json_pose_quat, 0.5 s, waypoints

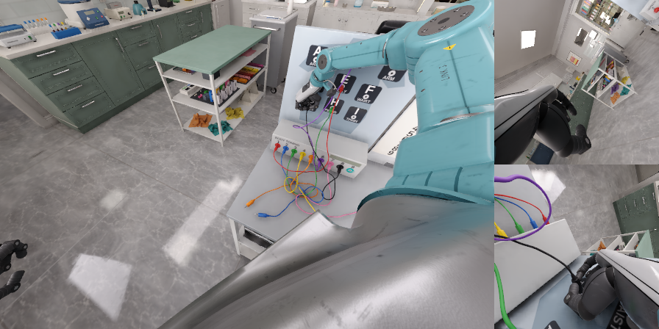R 497 -615 182, -13 -53 -84, 75 50 -43, 0, tips 21 37 104, 20 59 107, 7 45 62. L 428 339 182, 55 -6 -83, -71 50 -50, 13, tips 18 -27 107, 17 -67 108, 7 -43 74. Base. Head -33 52. Camera 116 -39 598, 51 -34 -79, -55 -84 0
{"right": {"position": [0.497, -0.615, 0.182], "rotation": [0.061, 0.417, 0.864, -0.276], "gripper": 0.000, "thumb": [0.021, 0.037, 0.104], "index": [0.020, 0.059, 0.107], "middle": [0.007, 0.045, 0.062]}, "left": {"position": [0.428, 0.339, 0.182], "rotation": [0.234, -0.470, 0.834, -0.169], "gripper": 0.013, "thumb": [0.018, -0.027, 0.107], "index": [0.017, -0.067, 0.108], "middle": [0.007, -0.043, 0.074]}, "base": [0.000, 0.000, 0.000], "head": [-0.581, 0.908]}

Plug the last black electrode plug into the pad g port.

{"right": {"position": [0.495, -0.612, 0.182], "rotation": [0.063, 0.420, 0.862, -0.276], "gripper": 0.004, "thumb": [0.021, 0.034, 0.106], "index": [0.020, 0.062, 0.107]}, "left": {"position": [0.429, 0.338, 0.182], "rotation": [0.234, -0.470, 0.834, -0.168], "gripper": 0.012}, "base": [0.000, 0.000, -0.001], "head": [-0.579, 0.908]}
